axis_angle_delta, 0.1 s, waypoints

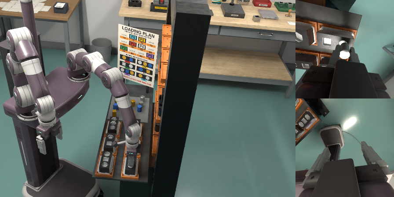R 274 -291 360, 0 1 -100, -1 -100 -1, 94. L 515 17 95, 1 0 -100, 42 -91 0, 29. Base. Camera 1048 -1012 1399, -33 72 -60, 88 46 7

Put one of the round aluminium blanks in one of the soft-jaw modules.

right position: 0.0 0.0 0.0; rotation: -0.68 0.07 0.73 0.7
left position: -0.4 0.3 -0.8; rotation: 0.31 0.91 0.28 0.9; gripper: 0.0
base: 0.0 -0.1 0.0
